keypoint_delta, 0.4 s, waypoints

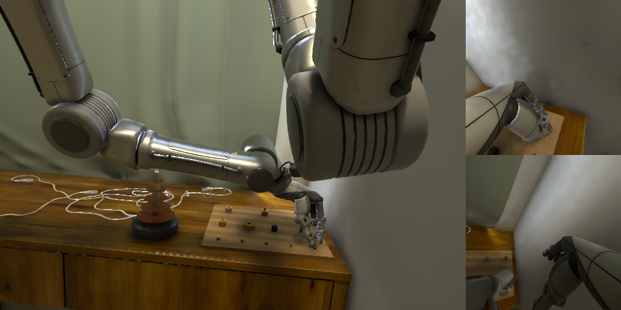R 181 -47 567, 0 100 0, 69 0 73, 104, tips 9 -10 133, 25 112 135, 7 113 135, -11 113 131. L 206 291 604, 26 93 -27, -75 2 -66, 3, tips 16 -37 134, 17 -65 135, 7 -48 75, -10 -44 66. Camera 323, 1 18 98, 100 -7 0

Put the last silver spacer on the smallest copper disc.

R500500500500500500500500500 L500472499503501503496501497t501486496i502513496m500500495r500499497
